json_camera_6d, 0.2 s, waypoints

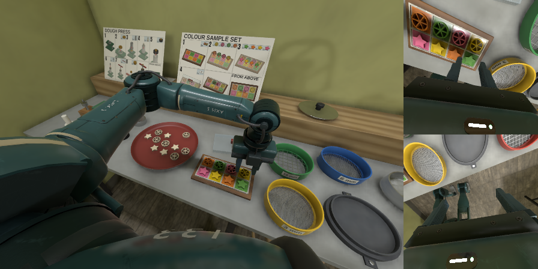R 377 174 199, 0 74 67, 87 33 -37, 110. L 142 111 473, 0 74 68, 98 14 -15, 40. Base. Head 30 42. Camera 484, 0 -74 -67
{"right": {"position": [0.377, 0.174, 0.199], "rotation": [0.495, -0.581, 0.646, 0.869, 0.332, -0.367], "gripper": 0.110}, "left": {"position": [0.142, 0.111, 0.473], "rotation": [0.211, -0.660, 0.721, 0.977, 0.145, -0.153], "gripper": 0.040}, "base": [0.000, 0.000, 0.000], "head": [0.518, 0.733]}

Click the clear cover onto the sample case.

{"right": {"position": [0.377, 0.174, 0.200], "rotation": [0.495, -0.582, 0.646, 0.869, 0.332, -0.367], "gripper": 0.110}, "left": {"position": [0.143, 0.077, 0.500], "rotation": [0.540, -0.560, 0.628, 0.841, 0.369, -0.395], "gripper": 0.040}, "base": [0.000, 0.000, 0.000], "head": [0.516, 0.733]}
